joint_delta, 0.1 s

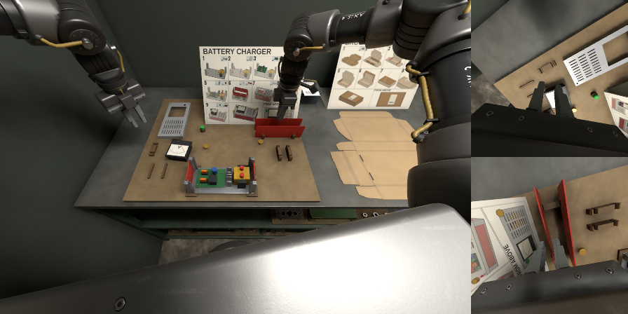R joints 112 28 -127 85 -65 22 -113, 594 -292 101, 0 0 -100, -98 20 0, 16. L joints 120 20 -128 87 -65 30 10, 589 231 166, 0 0 -100, 59 -81 0, 21. Torso joints 719. Base. Head -11 55. Camera 120 -13 544, 56 -11 -82, -19 -98 0

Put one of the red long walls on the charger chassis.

R469506519496497472496500 L502502501503500500501500 B500500500
